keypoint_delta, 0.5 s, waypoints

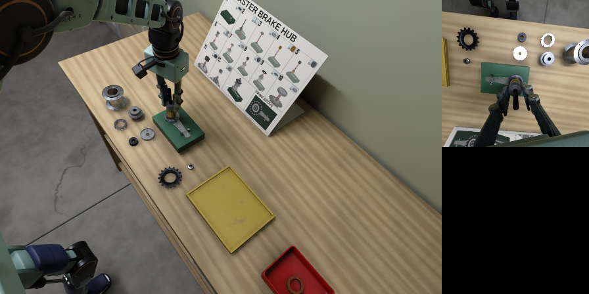R -98 617 550, -1 100 0, -86 -1 50, 30. Base. Camera 1573, 7 84 54, 100 -8 0

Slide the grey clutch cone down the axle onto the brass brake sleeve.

R500504500512500495487500505
